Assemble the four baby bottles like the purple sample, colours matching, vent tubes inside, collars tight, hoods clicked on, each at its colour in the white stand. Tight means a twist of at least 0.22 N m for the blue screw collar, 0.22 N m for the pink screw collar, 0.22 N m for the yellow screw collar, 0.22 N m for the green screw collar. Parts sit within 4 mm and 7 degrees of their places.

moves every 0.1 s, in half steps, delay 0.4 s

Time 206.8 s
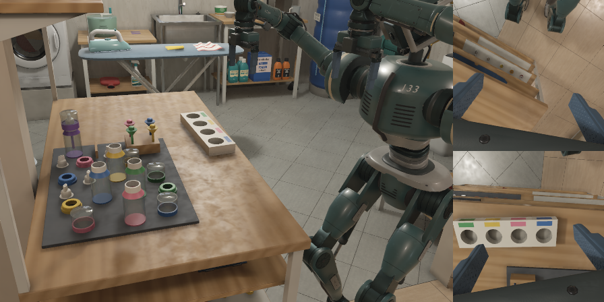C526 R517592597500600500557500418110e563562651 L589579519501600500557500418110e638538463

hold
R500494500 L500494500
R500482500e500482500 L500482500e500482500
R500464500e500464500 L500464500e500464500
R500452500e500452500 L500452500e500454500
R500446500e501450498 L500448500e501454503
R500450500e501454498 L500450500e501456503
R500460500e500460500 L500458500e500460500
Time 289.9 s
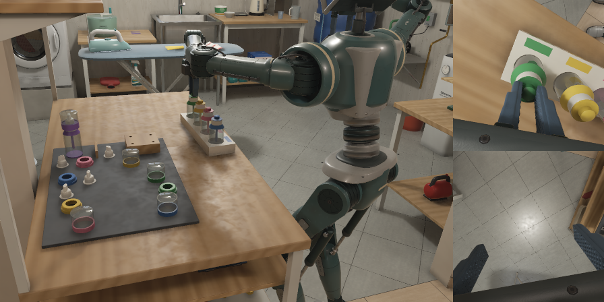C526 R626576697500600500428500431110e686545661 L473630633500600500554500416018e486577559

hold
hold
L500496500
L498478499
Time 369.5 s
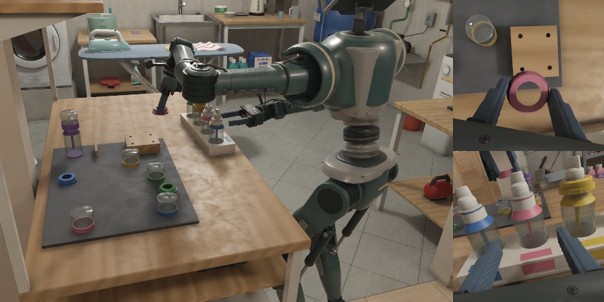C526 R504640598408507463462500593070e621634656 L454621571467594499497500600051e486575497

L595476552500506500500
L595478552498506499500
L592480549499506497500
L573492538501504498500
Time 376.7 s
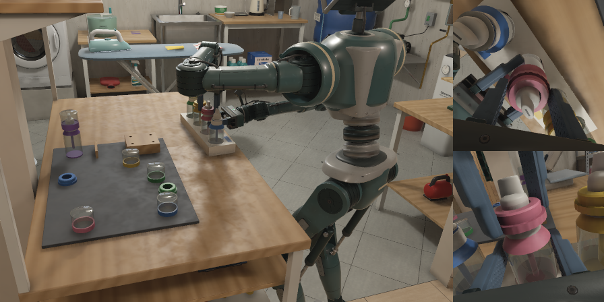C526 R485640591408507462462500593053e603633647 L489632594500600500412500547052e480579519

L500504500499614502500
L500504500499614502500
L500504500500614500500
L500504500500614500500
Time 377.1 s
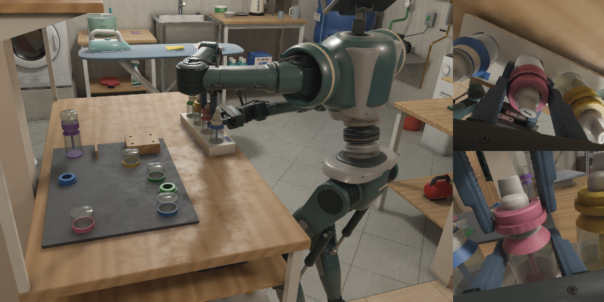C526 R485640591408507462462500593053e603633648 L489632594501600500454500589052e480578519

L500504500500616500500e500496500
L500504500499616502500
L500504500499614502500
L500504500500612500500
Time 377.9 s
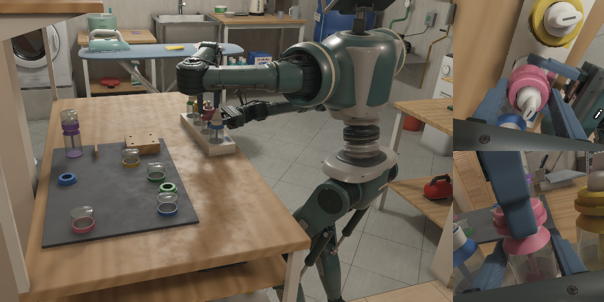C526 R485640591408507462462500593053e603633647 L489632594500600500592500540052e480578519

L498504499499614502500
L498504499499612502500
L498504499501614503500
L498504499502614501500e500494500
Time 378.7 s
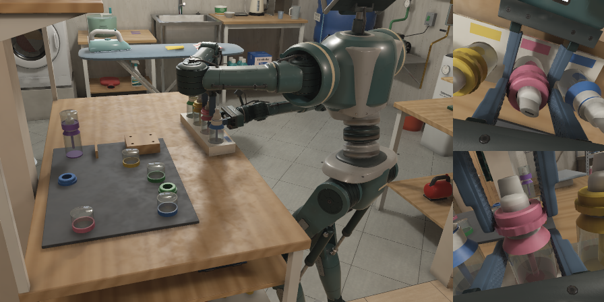C526 R485640591408507462462500593053e603633647 L489633594501600499533499406052e480579519

L500504500502614501500
L500504500502614501500
L500504500500614500500e500498500
L500504500500588500515
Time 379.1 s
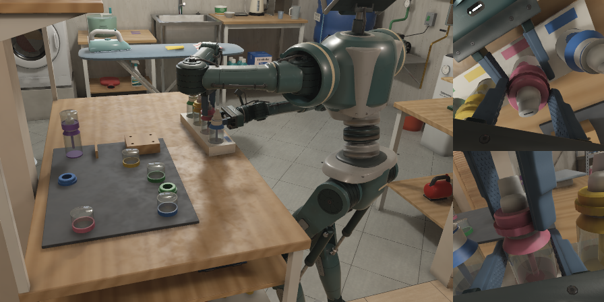C526 R485640591408507462462500593053e603633648 L489633594500600499454499411052e480578519

L500504500500546500500
hold
hold
L500498500500474500500
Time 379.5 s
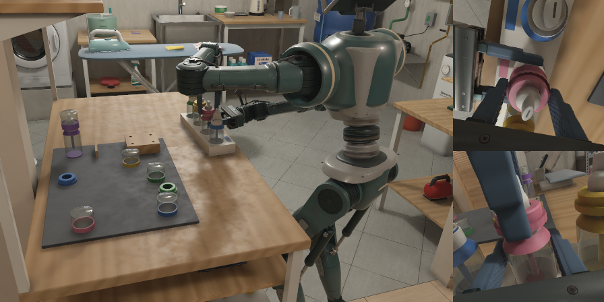C526 R485640591408507462462500593053e603633648 L489633594500600500404500473052e480578519

L500498500501430498500
L500500500501400498500
L500500500500388500500e499494502
L499500502500386500500
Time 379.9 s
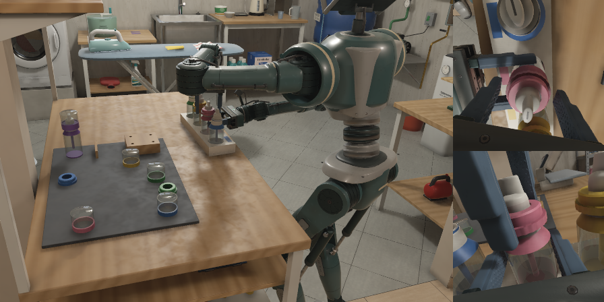C526 R485640591408507462462500593053e603633648 L489633594500600500400500493067e480578519

L501498503501386498500
L500500500501388498500
L501500498500386500500
L500500500500386500500
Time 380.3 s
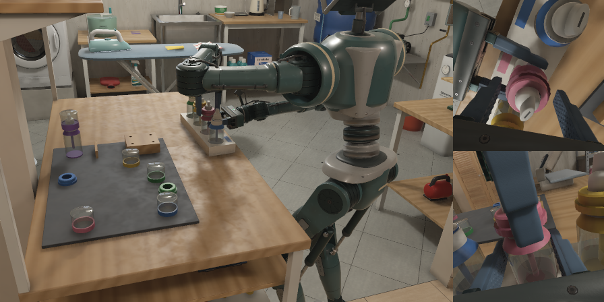C526 R485640591408507462462500593053e603633648 L489633594500600500431500428067e480578519

L500500500501386498500
L500500500501386498500e500496500
L500500500500386500500
L500498500500388500500
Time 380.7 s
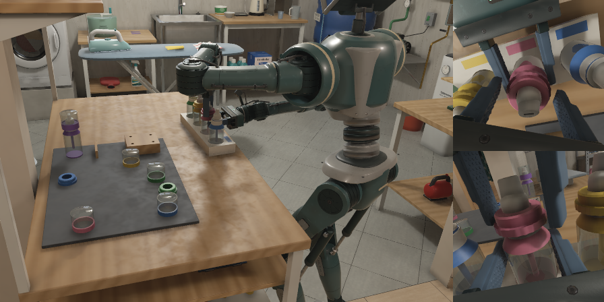C526 R485640591408507462462500593053e603633648 L489633594500600500506500400067e480579519

L500500500500388500500
L500500500501386498500
L500500500501386498500e500496500
L500500500500386500500
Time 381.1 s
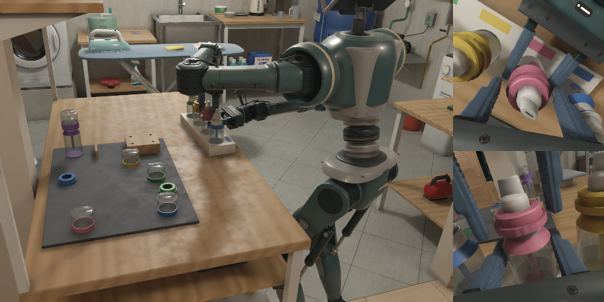C526 R485640591408507462462500593053e603633648 L489633594500600500571500429067e480578519

L500498500500386500500
L500498500500388500500
L500500500500386500500
L500502500500386500500e499494502
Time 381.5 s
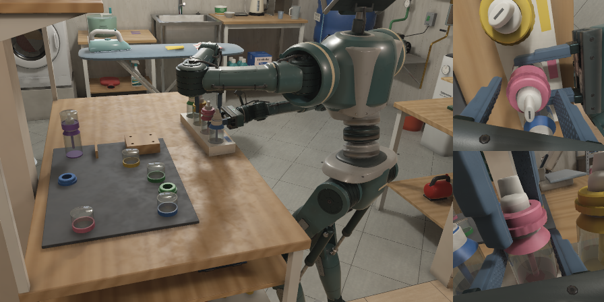C526 R485640591408507462462500593053e603633648 L489633594501600500600499504067e480579519

L500500500501388498500
L500498500501412498500
L500500500500454500500
hold
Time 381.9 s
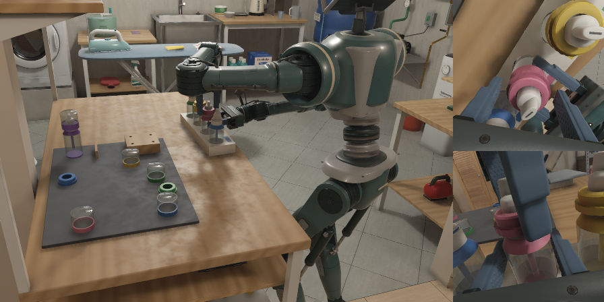C526 R485640591408507462462500593053e603633647 L489633594500600500564500577067e480579519

hold
L500500500500502500473
hold
hold
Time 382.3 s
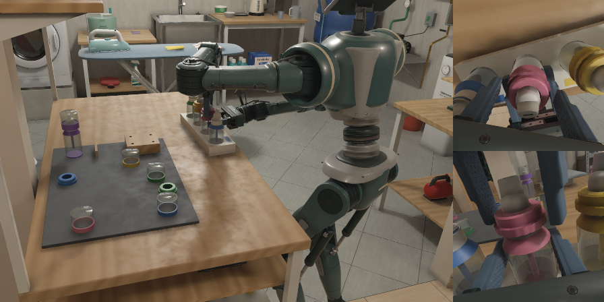C526 R485640591408507462462500593053e603633648 L489633594500600500509500600067e480578519

hold
hold
hold
L500500500500522500500
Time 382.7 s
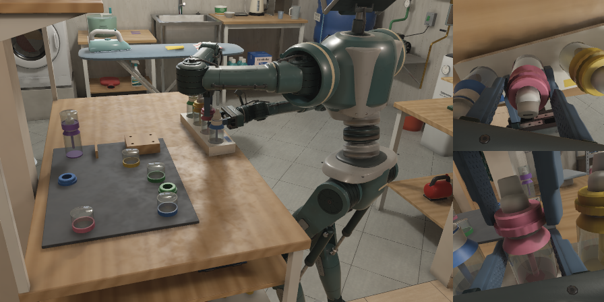C526 R485640591408507462462500593053e603633648 L489633594500600500509500600056e480578519

L500500500500564500500
L500500500500594500500
L500500500500604500500
L500500500500606500500
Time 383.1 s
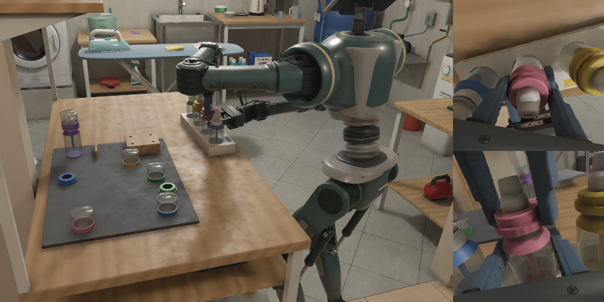C526 R485640591408507462462500593053e603633648 L489633594500600500510500599052e480578519

L500500500499608502500
L500500500499608502500e499492502
L500500500499606502500
L500500500500604500500
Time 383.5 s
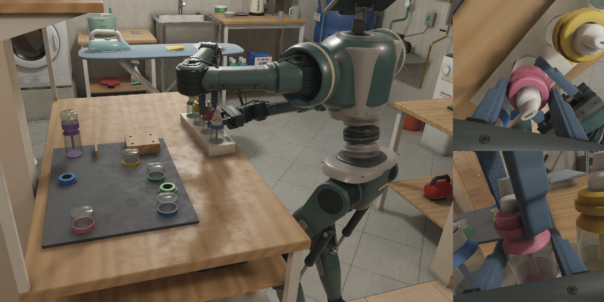C526 R485640591408507462462500593053e603633648 L489633594501600500569500572052e480579519

L500500500500606500500
L500500500502606501500
L500500500501606503500
L500500500501606503500
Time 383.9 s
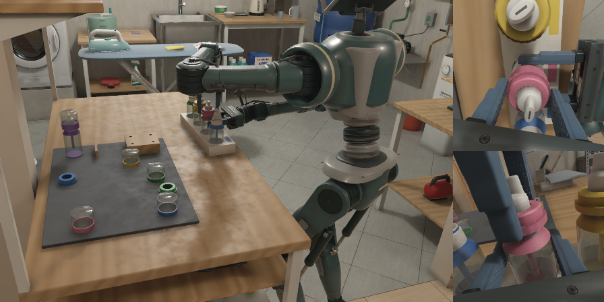C526 R485640591408507462462500593053e603633647 L489633594501600500600499503052e480578519

L500500500499606502500e499492502
L498500499499606502500
L500500500502604501500
L500502500502606501500
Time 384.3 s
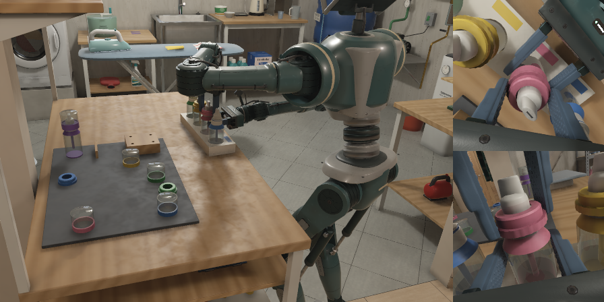C526 R485640591408507462462499593053e603633648 L489633594501600500574499432052e480579519

L500500500502608501500
L499500502500584500500
L499500502500540500500
L500500500502510501500
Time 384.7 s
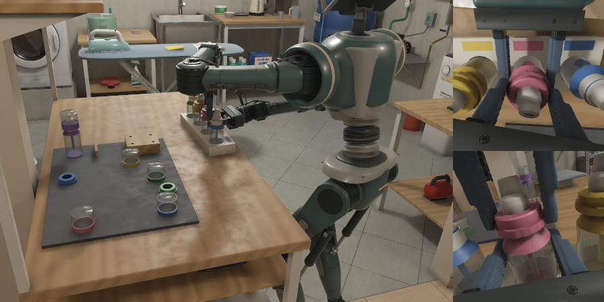C526 R485640591408507462462499593053e603633648 L489633594500600500506499400052e480578519

L500500500
hold
L500500500500522500500
L500500500500564500500
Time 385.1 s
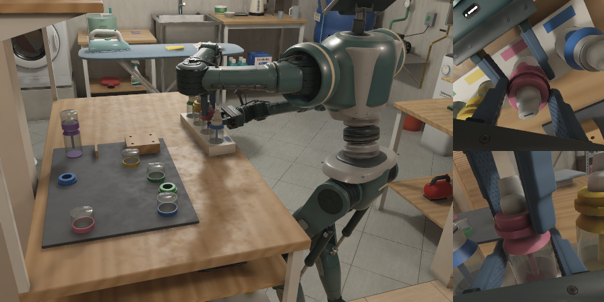C526 R485640591408507462462500593053e603633648 L489633594500600499459499409052e480579519

L500500500500594500500e500496500
L500500500500604500500
L500500500500584500500
L500500500500546500500
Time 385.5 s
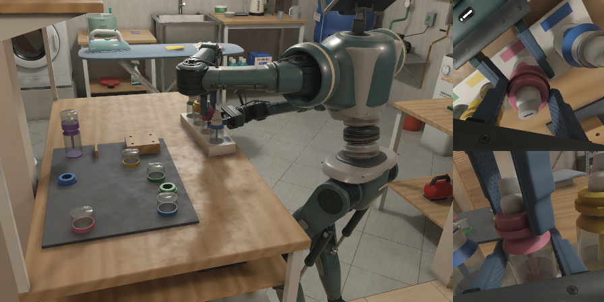C526 R485640591408507462462500593053e603633648 L489633594500600499449500414052e480579519

hold
hold
R501500498500494500490
hold
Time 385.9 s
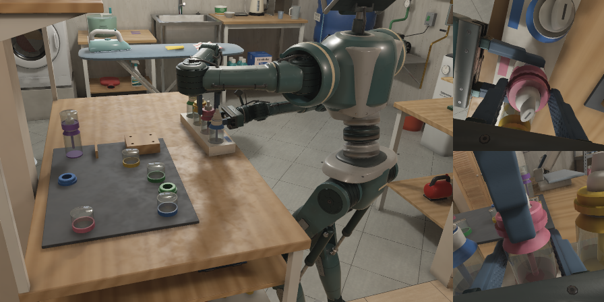C526 R485640591407508464464500593052e603633647 L489633594500600500409500459053e480578518

R501500498500494500518 L502500501500506500516
hold
L500500500
hold
R509500504 L498488499
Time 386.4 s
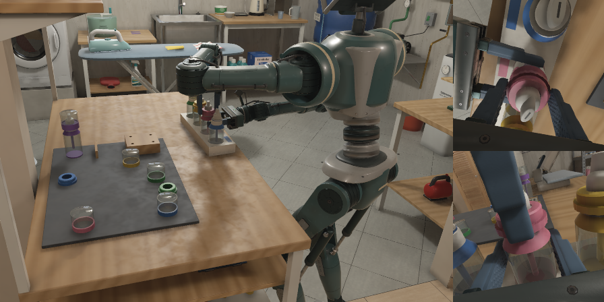C526 R485640591407507464464500593053e604634647 L489633594500600500408500461054e480578519

R526500509 L500468500
R551500518 L497440497500496500500
R575502528 L493416491498490499500
R583500514 L475418476497472497500e503468488
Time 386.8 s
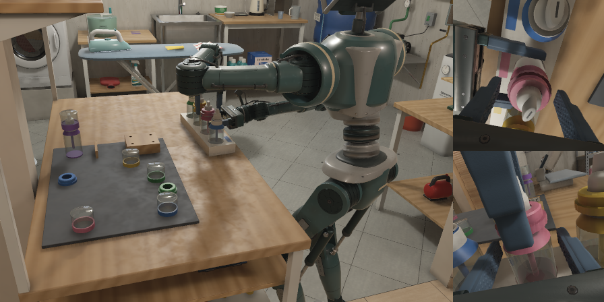C526 R486640591408507462462500593070e603633648 L489633594500600500407500463069e480578519

R580498480 L455446459493444495500e505476474
R565498445 L438482442491424492500e507492459
R545500426 L433510438491420490500e508504457
R531498428 L433522438491418490500
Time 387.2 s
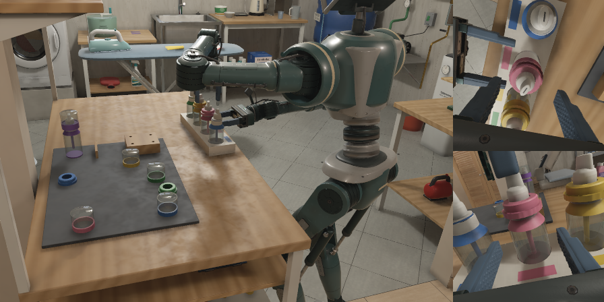C526 R498640596408508462462500593070e612633653 L488619593500600499409500458069e480575518

R519498445 L436526442494418489500
R512500468500498500500 L435526444494418489500
R506500487 L435524444497418488500
R501500498 L434524445498418488500
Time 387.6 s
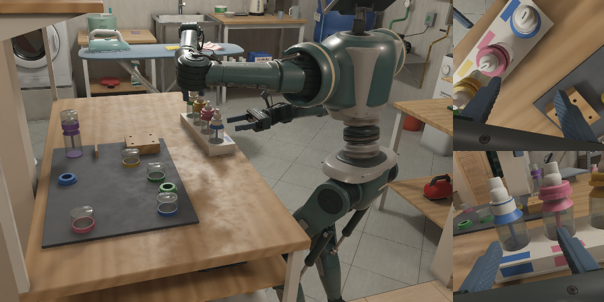C526 R510639585408507462462500593070e622639652 L475616581508600495444501417069e482572510

L434524445503418488500
L432524446503420488500
L432524446505420489500
L431524448507418490500
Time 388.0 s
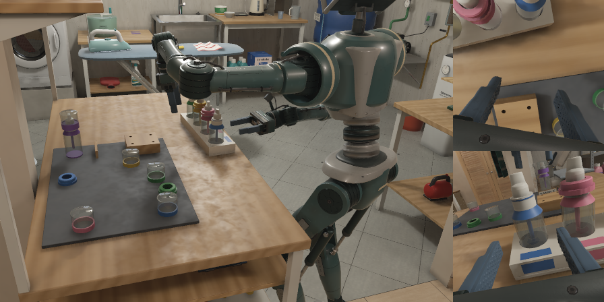C526 R513639579408507462462500592070e622641647 L462622568519598500501500400069e484575502

L429524447508418491500
L429524447509420493500
L427524447509418493500
L425522446511418496500
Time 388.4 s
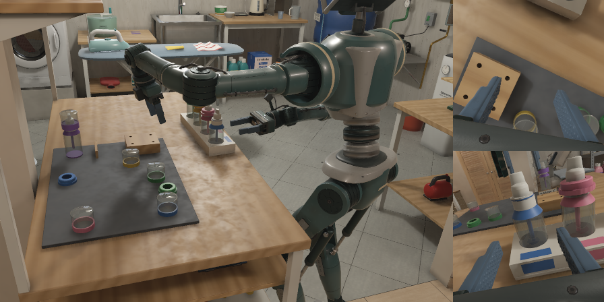C526 R512639579408507462462500592070e622641647 L446628555522596518564500423069e488577493

L424522445512418497500
L422524444513418499500
L422524444513418501500
L423524442512418503500
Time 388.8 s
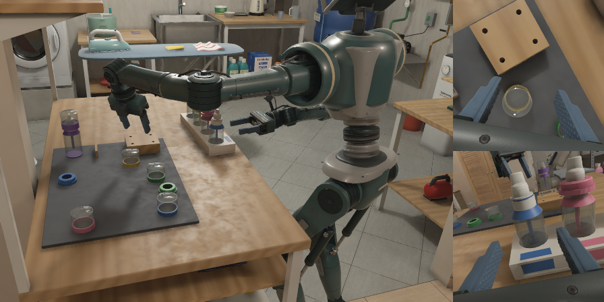C526 R512639579408507462462500592070e622641648 L433632545513593533594499466069e490578489

L421522440511418505500
L420524439510418507500
L420524437509420508500
L422522438509420510500
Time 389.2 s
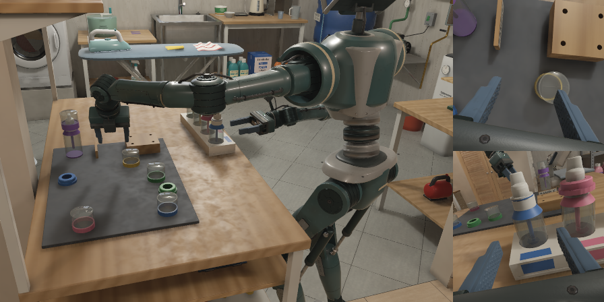C526 R512639579408507462462500592070e622641648 L417637533490590542597499525069e493579485

L427522438507422509500e489502515
L441520450505436509500
L458512466501456507500
L476508481498474504500
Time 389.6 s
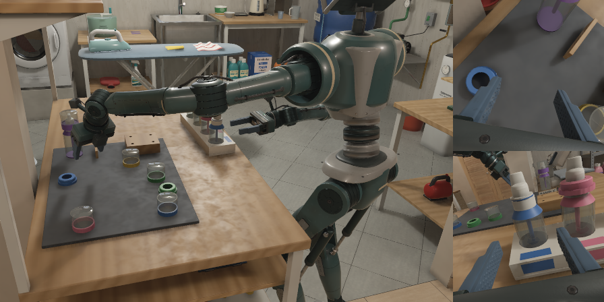C526 R512639579408507462462500592070e622641648 L400642519462586534566499575069e493580484

L489504491499486502500
L495502496
hold
L499500502
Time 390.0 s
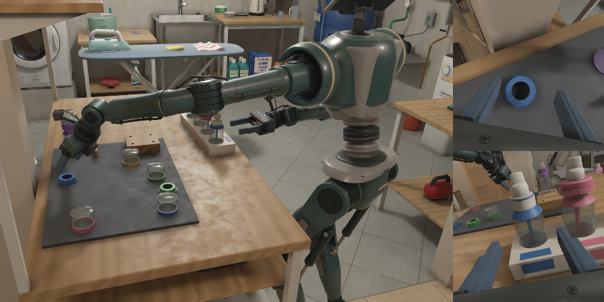C526 R512639579408507462462500592070e622641647 L389645509446582517530500595069e491581487

hold
hold
hold
L500514500
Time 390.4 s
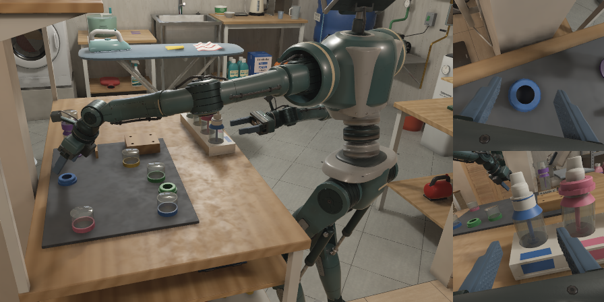C526 R512639579408507462462500592070e622641647 L388646508445582515526500597069e490582489

L499528502
L499540502
L500544500
L500538500499500502500
L498526499
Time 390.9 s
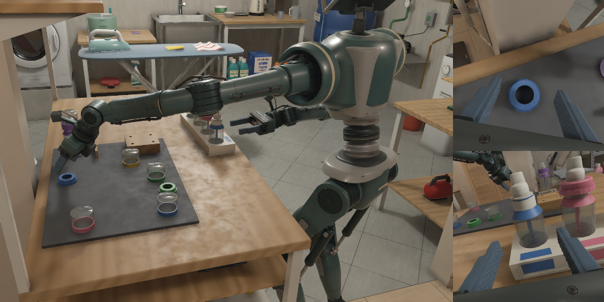C526 R512639579408507462462500592070e622641647 L388646509445582515526500597069e490582489

L500514500
hold
hold
hold
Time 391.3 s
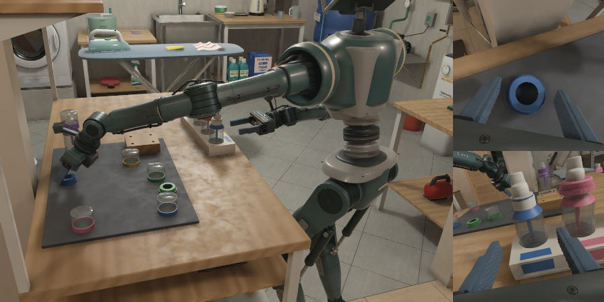C526 R512639579408507462462500592070e622641647 L388655509445582515526500597069e489585492

L500500500500500500471
hold
hold
hold
hold
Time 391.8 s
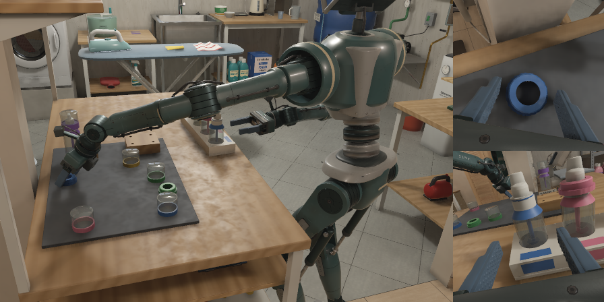C526 R512639579408507462462500592070e622641647 L388657509444582515526500597069e489586492

hold
L500488500
L502468501
L518456510500510500500
